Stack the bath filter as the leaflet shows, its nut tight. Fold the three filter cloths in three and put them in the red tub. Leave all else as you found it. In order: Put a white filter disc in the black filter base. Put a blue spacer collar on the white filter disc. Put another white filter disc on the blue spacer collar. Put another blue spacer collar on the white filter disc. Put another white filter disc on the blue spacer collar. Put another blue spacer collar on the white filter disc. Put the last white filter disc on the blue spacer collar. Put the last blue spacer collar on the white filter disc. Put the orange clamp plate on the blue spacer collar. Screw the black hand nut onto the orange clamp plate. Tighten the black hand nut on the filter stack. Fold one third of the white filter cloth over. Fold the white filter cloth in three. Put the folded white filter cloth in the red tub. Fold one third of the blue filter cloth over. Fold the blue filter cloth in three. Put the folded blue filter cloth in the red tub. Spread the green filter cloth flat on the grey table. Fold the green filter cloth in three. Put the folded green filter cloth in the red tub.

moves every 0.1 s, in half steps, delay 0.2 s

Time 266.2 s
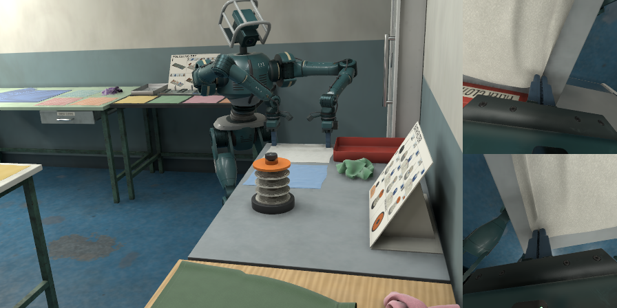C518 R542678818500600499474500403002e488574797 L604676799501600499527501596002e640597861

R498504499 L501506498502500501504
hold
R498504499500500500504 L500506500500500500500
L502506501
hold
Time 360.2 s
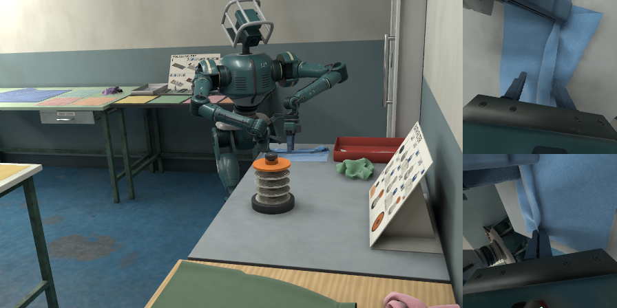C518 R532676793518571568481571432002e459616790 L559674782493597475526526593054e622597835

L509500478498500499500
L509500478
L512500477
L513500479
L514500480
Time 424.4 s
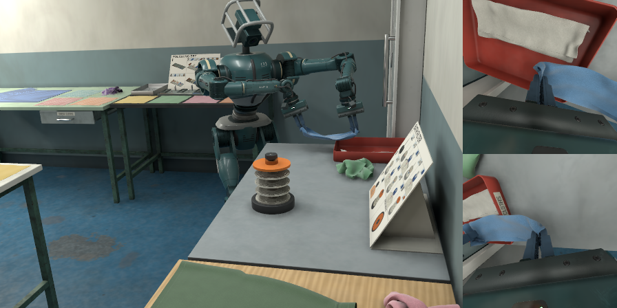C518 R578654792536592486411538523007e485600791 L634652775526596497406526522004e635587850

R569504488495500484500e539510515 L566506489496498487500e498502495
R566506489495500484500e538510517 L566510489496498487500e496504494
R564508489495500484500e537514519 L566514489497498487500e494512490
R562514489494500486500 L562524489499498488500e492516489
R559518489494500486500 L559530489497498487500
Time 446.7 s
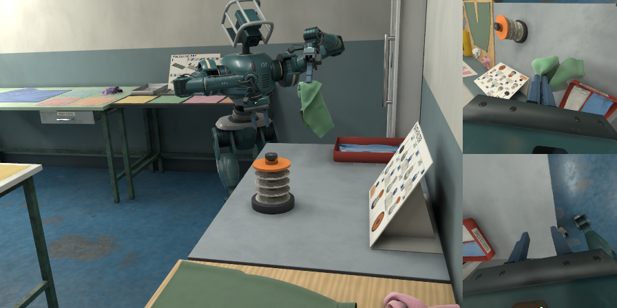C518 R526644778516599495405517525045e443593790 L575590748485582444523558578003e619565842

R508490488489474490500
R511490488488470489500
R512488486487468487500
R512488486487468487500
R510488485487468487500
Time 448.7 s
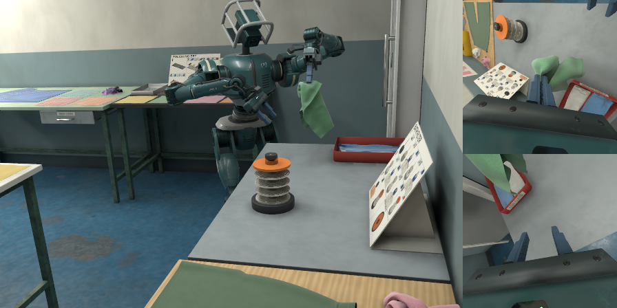C518 R539632765565575492451534420047e432604794 L575590748485582444523558578003e619566842

R515492488476476481500
R515492488477476484500
R515492488477476484500
R517492488475476483500
R515492488475476483500
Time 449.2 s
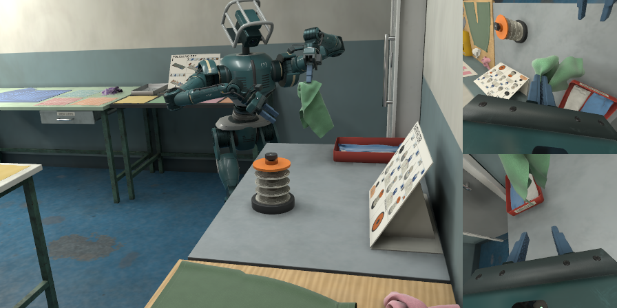C518 R543630762578562493475521406047e432610794 L575590748485582444523558578003e619566842

R515490488477476484500e509516500
R513492491479478485500e509514500
R510494494483484489500e509514500
R506498496490490493500
hold
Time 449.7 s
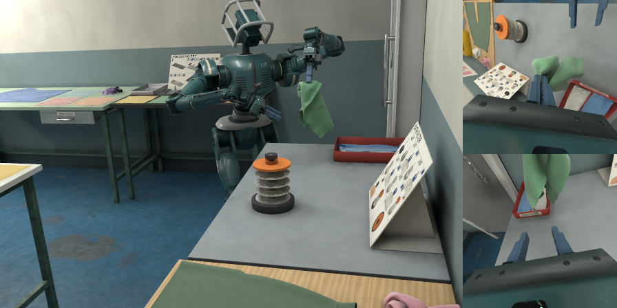C518 R546628759587550499497503400047e434615795 L575590748485582444523558578003e619566842

R501500498498498499500
hold
hold
R504502500500498496493
R509504500502494492500
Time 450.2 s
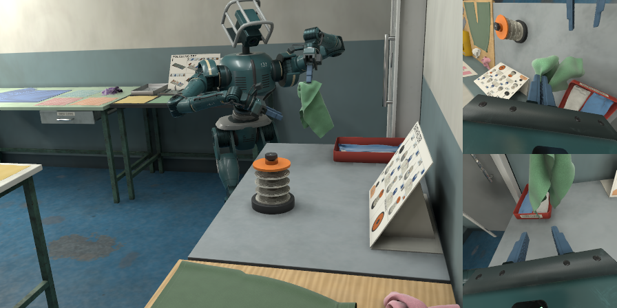C518 R547628759588548500500500400047e434616795 L575590748485582444523558578003e619566842

R514510498504488484500
R521512497505484478500
R526516497505480473500
R528514498505478473500
R528514498505478471500
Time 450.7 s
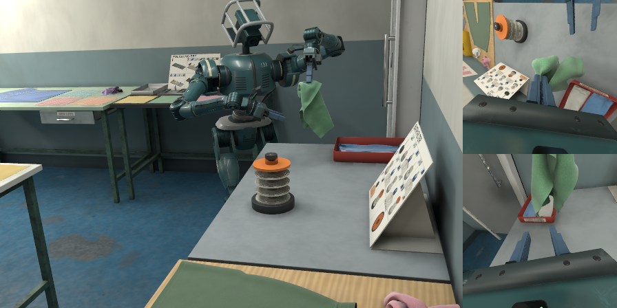C518 R551630758593536510510502400040e440625796 L575590748485582444523558578003e619566842

R528514498505478471496
R527514500504480475500
R528512503502484479500
R529508505501490485500
R531506509502494492500
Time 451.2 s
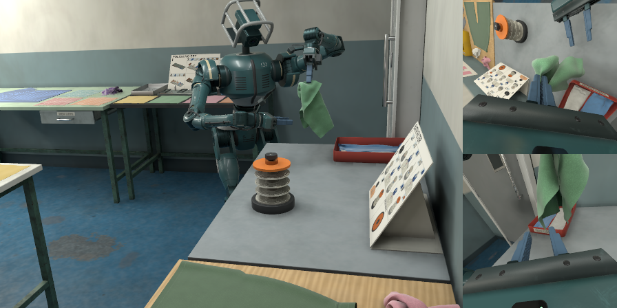C518 R558633758595513529529501404036e456634797 L575590748485582444523558578003e619566842

R533502510502498496500
R535502511501500498500
R532504512
R529504510
R521502506e510496498
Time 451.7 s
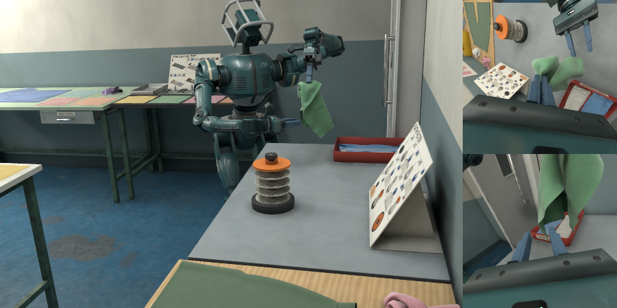C518 R567635761594507533533500406036e464636797 L575590748485582444523558578003e619566842

R513500505501500498500e505496498
R506500501
hold
hold
hold
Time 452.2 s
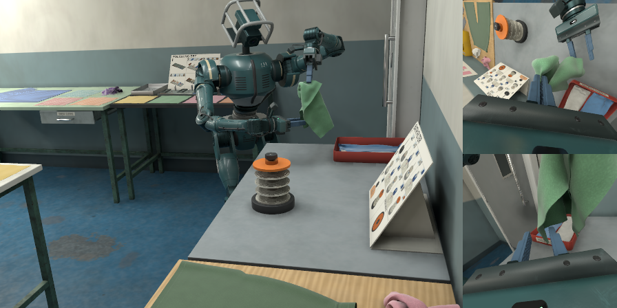C518 R571635762594506533533500406036e466635797 L575590748485582444523558578003e619566842

hold
R502500501500500500493
R504500502
R504500502500500500493
hold
R502500501500500500493
hold
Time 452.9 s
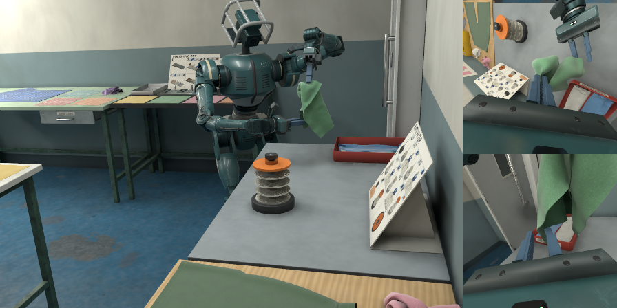C518 R571635762594506533533500406023e466635797 L575590748485582444523558578003e619566842

R500500500500500500494
hold
R500500500500500500497
hold
R500500500500500500497
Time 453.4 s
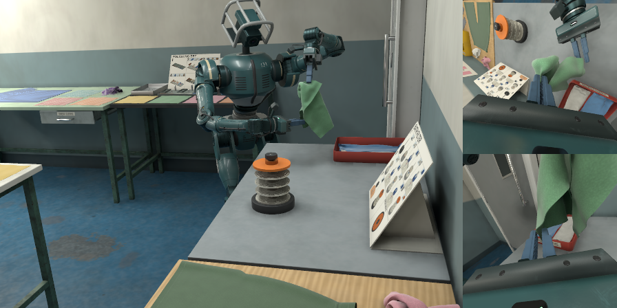C518 R571635762594506533533500406006e466635797 L575590748485582444523558578003e619566842

hold
hold
hold
R497500501498502504500
R494498504498504508504 L502502501
R487498504496508516500 L502504501503500499500
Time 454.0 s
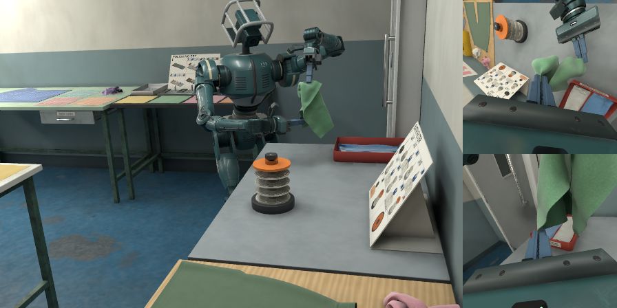C518 R571635762594506533533500406002e466635797 L575590748485582444523558578003e619566842

R482496504494512521500 L504506502
R479496505492512525500 L504506502503500499500
R479496507494512526500 L505506503503500499500
R476494508493514528500 L507506504505500498500
R474494507493514528500 L507508504
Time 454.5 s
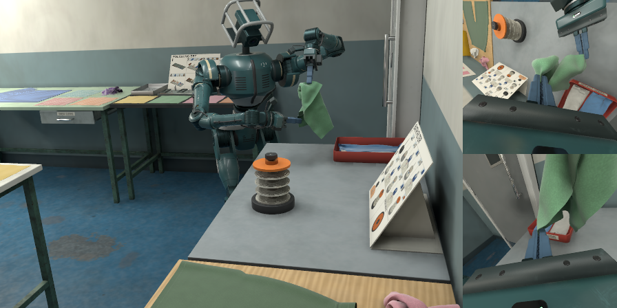C518 R567634764594523524525501403002e455630795 L576591749485583446523556579003e619566841

R473492509493514528500e455442486 L504508504503500499500
R473490509493514528500 L505508503503500499500
R471486508493514528500 L507506504505500498500
R472486506493514528500 L507506504
R472484506493514528500 L505508503503500499500
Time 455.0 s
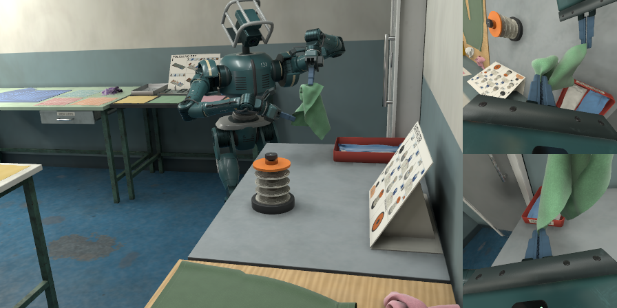C518 R560632766588547510512498401002e444616792 L577593749486585449523553581003e619567841

R470482505493514528500 L507508504503500499500
R471480503493514528500 L507508504504500500500
R473478504495514529500 L507508504505500498500
R476474503493514528500 L505508503
R475472501493514528500 L504506504503500499500
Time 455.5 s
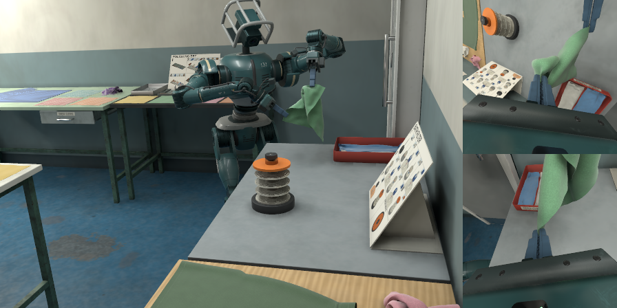C518 R553628767576565497501494400002e441605791 L579595750487586451524551583003e620567841

R475472501493514528500e512438499 L506506505503500499500
R479472503493514528500e521440499 L507508504503500499500
R481472502493514528500 L505508503504500497500
R485472499493514528500 L505508503505500498500
R486470497493514528500 L505506503e499494502
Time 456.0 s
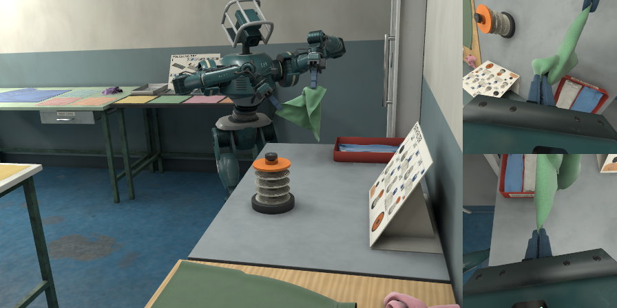C518 R547621767556581484491486401002e443590790 L580597751487588453524548584003e620568841

R487470498493514528500 L507506504503500499500
R489472499493514528500 L507506504503500499500
R490474497493516528500 L507508504
R493474496493514528500 L507508504503500499500
R495474497493514528500 L507508504504500500500
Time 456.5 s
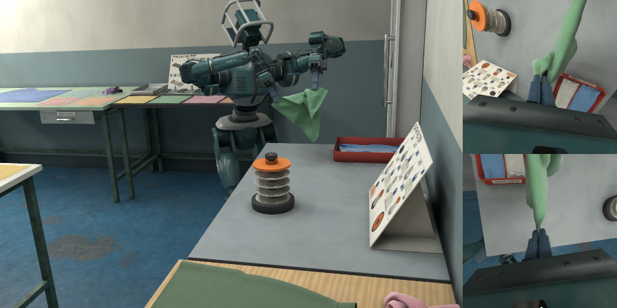C518 R543614767532591472483477404002e452578791 L582598752488589456525545586003e620567841

R497476496493514528500 L505508503505500498500
R499478497493514528500 L505508503
R501478498492514525500 L505506503503500499500
R501480498493512523500 L505506503503500499500
R500486496495510518500 L503504504503500499500
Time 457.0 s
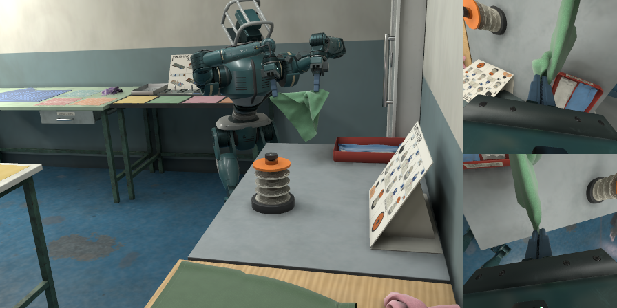C518 R542607765504593464478466409002e466568793 L583600753489591459525542587003e620568841

R499492497496506512500
R498496499 L502500501
R500498500499500502500
hold
hold
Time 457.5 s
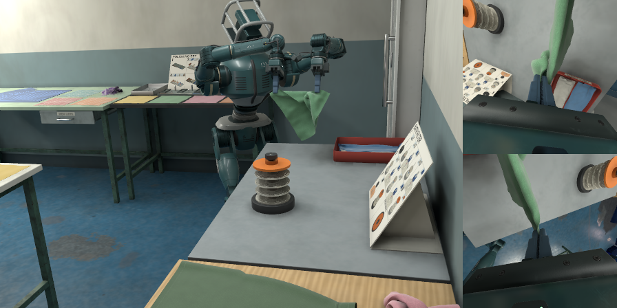C518 R542603765489591460477459412002e474564796 L584601753489591461525541588003e621569841

hold
hold
hold
hold
hold
L500500500500500500508
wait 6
R497502501
R496504503
R492506503
R491508504
R488512505
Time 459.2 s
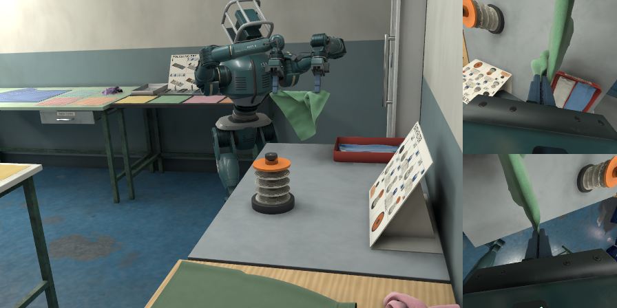C518 R541604765489591460477459412002e473565796 L584601753489591460525541588003e621569841

R487512507
R486510506
R486510506e487496500
R487508504
R487506504499502502500
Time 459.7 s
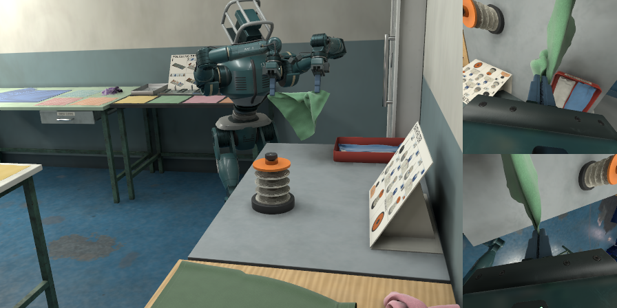C518 R538607767489591460477459412002e469565795 L584601753489591461525541588003e621569841

R487506504
R487506503
R490504502
R493502501
hold
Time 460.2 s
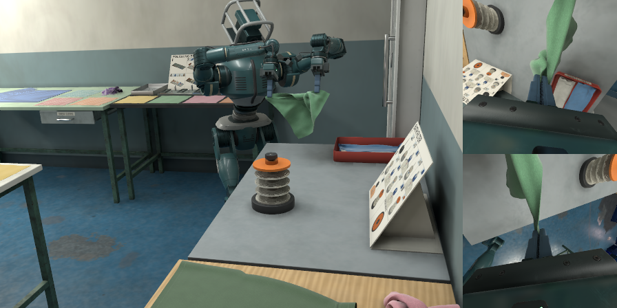C518 R536608768489591460477459412002e467565795 L584601753489591461525541588003e621569841

hold
hold
hold
hold
hold
hold
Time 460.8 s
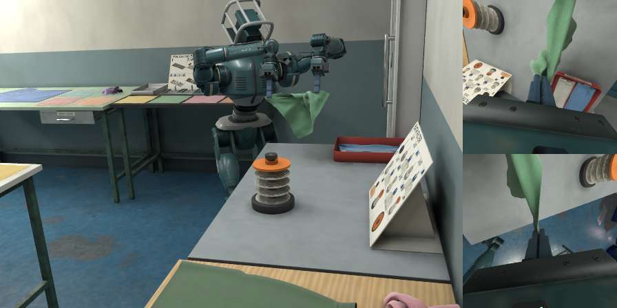C518 R535608768489591460476459412002e466565795 L584601753489591461525541588003e621569841

hold
R497506496500500500500 L504500500500500500500
R500512491501500498500 L504500500501500503500
R503522486501500494500 L505500498503502508500
R507530481498498490500 L505500498504502513500
R509536478499498488500 L503500499503504517500
R511538474500498487500 L503500499504504518500
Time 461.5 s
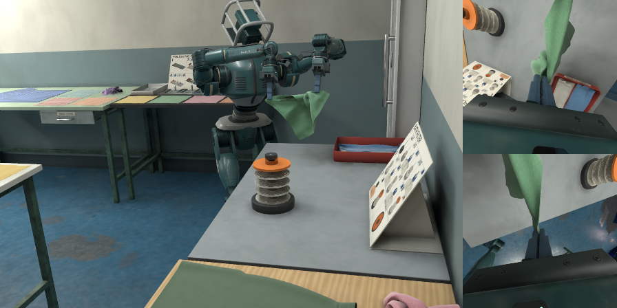C518 R536612765494591460476460412002e465568793 L584601753483591462524541588003e621570841

R512538472499498484500 L503500499504504518500
R513538471500496482500 L502500501506504519500
R512538468503496481500 L502500501505504521500
R514536467504496479500 L502498501505504521500
R515536465504496479500 L502500501506504519500
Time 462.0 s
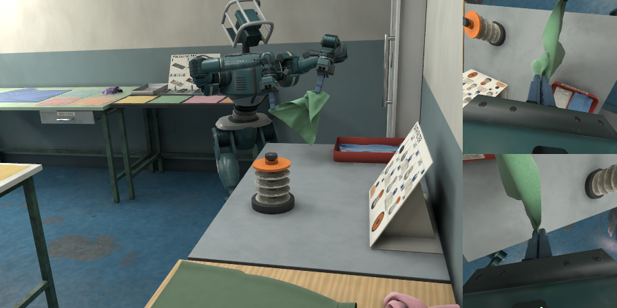C518 R539622758508592461473464411002e461576790 L584601753466588467520541589003e623575840

R514534467504496479500e480528495 L500500500506504519500
R510530471502496483500 L498500499505504516500
R506522479502498487500 L500498500503504513500
R504516484502498492500 L499500502503504508500
R500512487501498494500 L502500501503502508500
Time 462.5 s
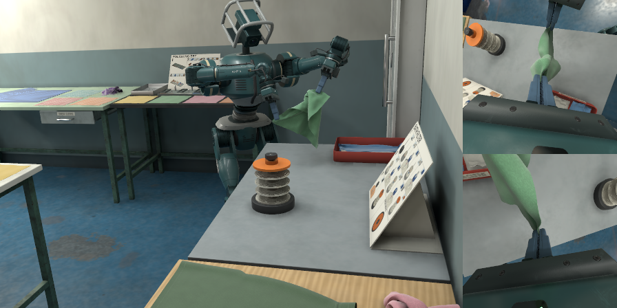C518 R542630751524590464471471409002e456584789 L584601753452583473517539590003e623578839

R500510491500500496500 L500500500504502506500
R499508493500500496500 L500500500503500504500
R500506496 L500500500503500504500
R499506497501500498500
hold
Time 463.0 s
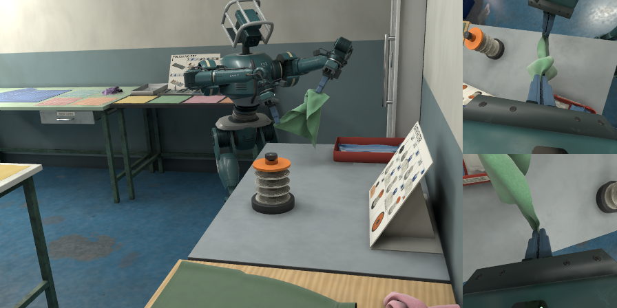C518 R543633748528589465470473408002e455586789 L584601753447581475516538591003e622580838

R498502499
hold
hold
hold
R500500500
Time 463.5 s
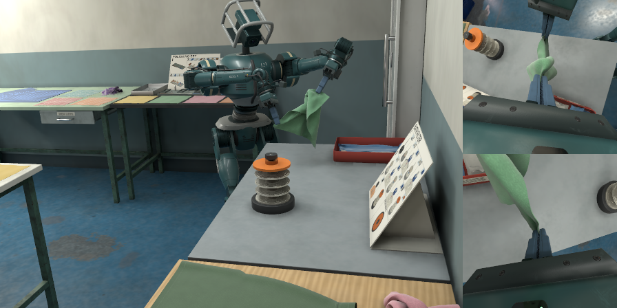C518 R542633748528589465470473408002e455587789 L584601753447581476516538591003e622580838

hold
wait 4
R498502499
R496502500
R494504499
R492506498
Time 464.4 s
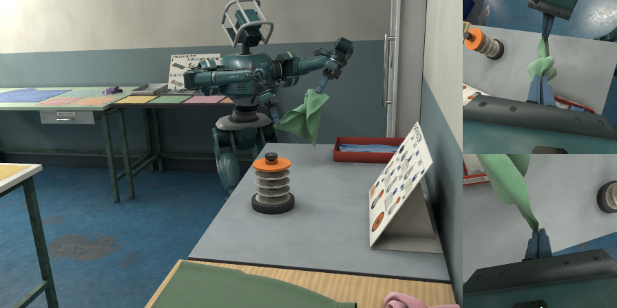C518 R542633748528589465470473408002e454587789 L584601753447581476516538591003e622580838

R491508500
R489508499
R489508499
R489508499
R492506498
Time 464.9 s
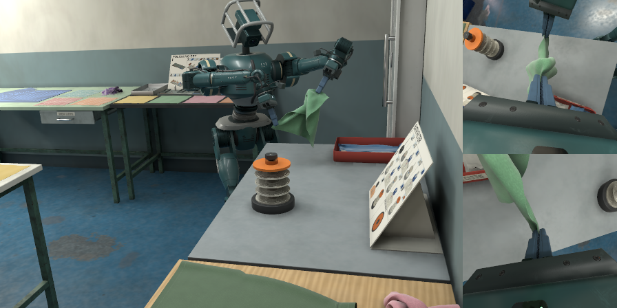C518 R540635748528589465470473408002e452588789 L584601753447581476516538591003e622580838

R494504499
hold
hold
hold
hold
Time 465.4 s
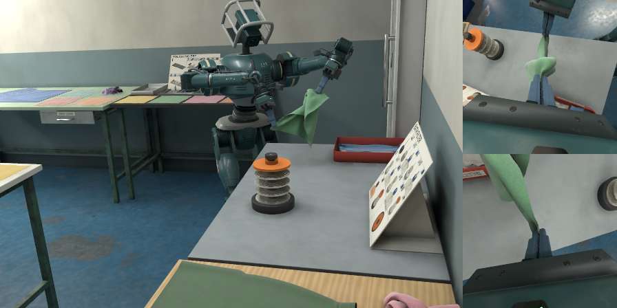C518 R539636748528589465470473408002e451588789 L584601753447581476516538591003e622580838

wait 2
L502498501500500500509
L504496500
L506496501
L506494501
L506494501
L508494502
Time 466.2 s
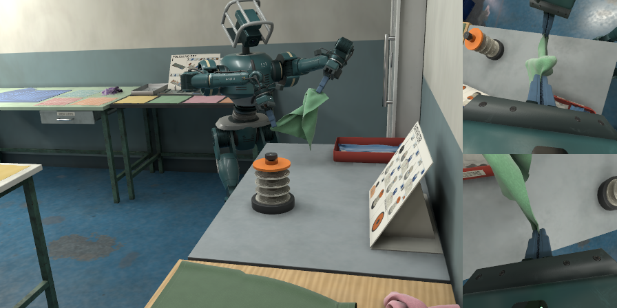C518 R539636748528589465470473408002e451588789 L585601753446581476516538591003e622580838

L508496502
L506496501e500488504
L506494501e499490502
L506494501
L506498501
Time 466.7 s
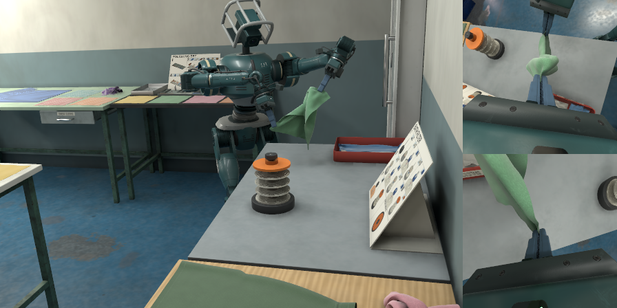C518 R539636748528589465470473408002e451588789 L586599754446581476516538591003e622578838

L504498500
hold
hold
hold
hold
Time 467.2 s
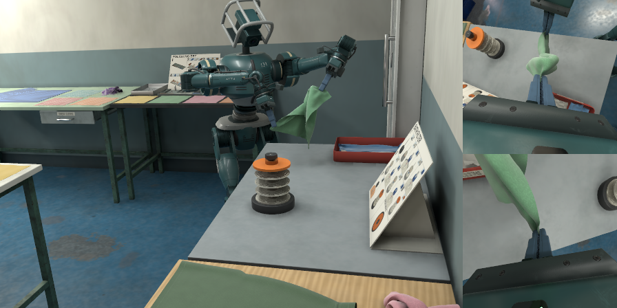C518 R539636748528589465470473408002e451588789 L587599754447581476516538591003e622578838

hold
hold
hold
hold
hold
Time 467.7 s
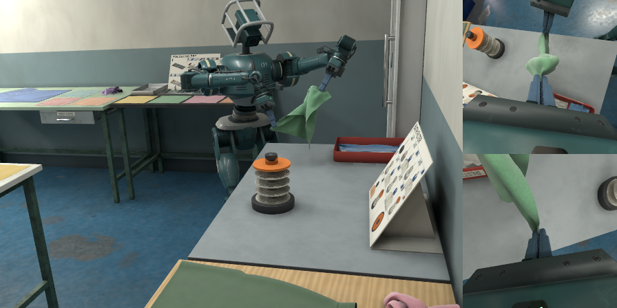C518 R539636748528589465470473408002e451588789 L587599754447581476516538591003e622578838

hold
hold
hold
hold
hold
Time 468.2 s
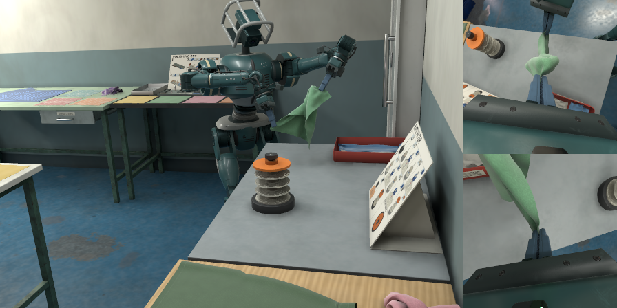C518 R539636748528589465470473408002e451588789 L587599754447581476516538591003e622578838

hold
hold
R499498502 L500500500499500497504
R496494504498500504500 L500500500497498496500
R490490511497502505500 L503502499495498493500
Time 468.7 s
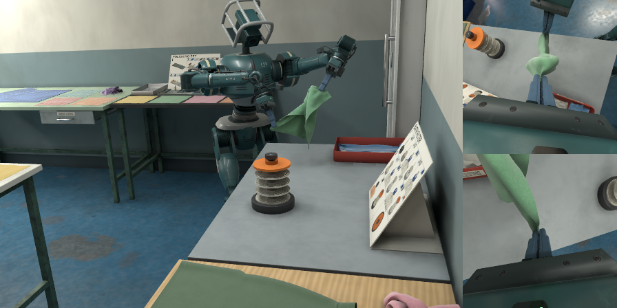C518 R539636748528589465470473408002e451588789 L587599754447581476516538591003e622578838

R487486513495502509500 L504502500493496492500
R485482517495502511500 L504504500492496489500
R486480520496504512500 L504504500492496489500
R486478520496504512500 L505506498493496487500
R486478520497502510500 L505504498493496487500
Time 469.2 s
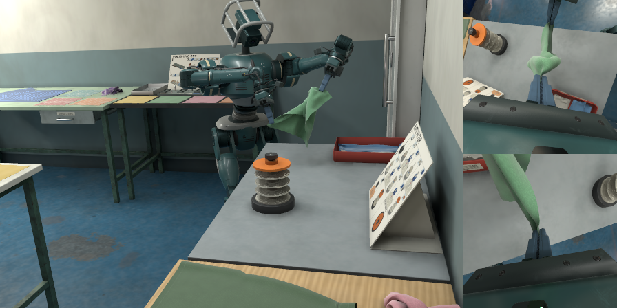C518 R536632752521590461471468410002e451584789 L588600754454583470517542589002e625577841

R487476521497502510500 L503504499493496487500
R487474521496504512500 L504504500493496487500
R489474521498504513500 L504504500496496487500
R489474521498502513500 L505504498496496487500
R490472520499502511500 L504504500496498487500
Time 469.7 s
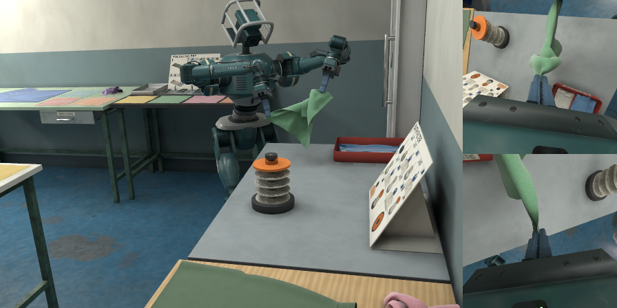C518 R533625757512590458472463412002e452579790 L588602753464586463519545587002e626576843

R492472521501504512500e514470507 L506504501497498487500
R494472521501504512500 L506506501497496487500
R494472521501502512500 L505506498498496486500
R496470521501502512500 L505506498500496487500
R499470520501502512500 L505504498500498487500
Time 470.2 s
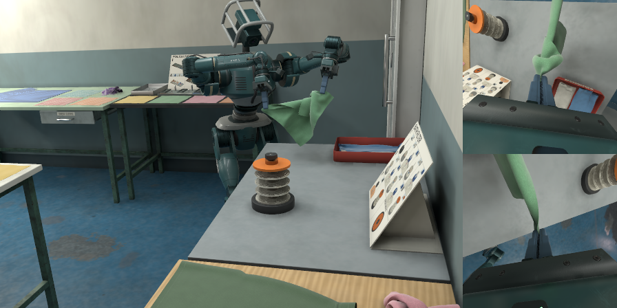C518 R531618762502591458474460412002e455572792 L589603753475588460522545587002e626574844

R499472520501504512500 L507506499500496487500
R501474521504502511500 L504506500500496487500e493486501
R500472518504502511500 L504506500501498489500
R501474516504502511500 L505504498503498490500
R501482512 L505504498502498492500
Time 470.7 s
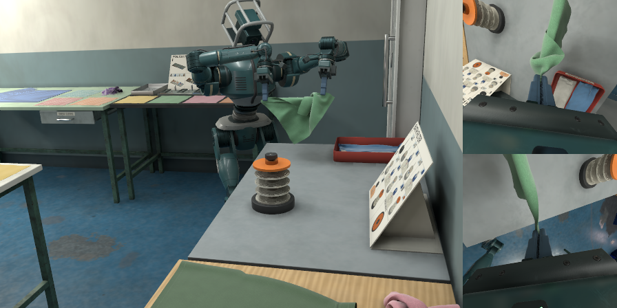C518 R531610767493591460476459412002e460567794 L590604753485590460524543587002e624572843

R501488507502502505500 L504504500501498494500
L504502500500498496500
hold
hold
hold
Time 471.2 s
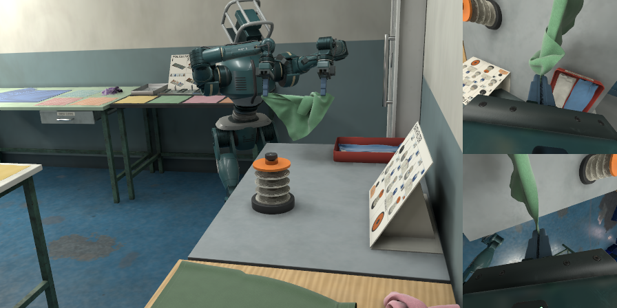C518 R532607769489591461476459412002e463565795 L590605753489591461525541588002e623571843

hold
hold
hold
hold
hold
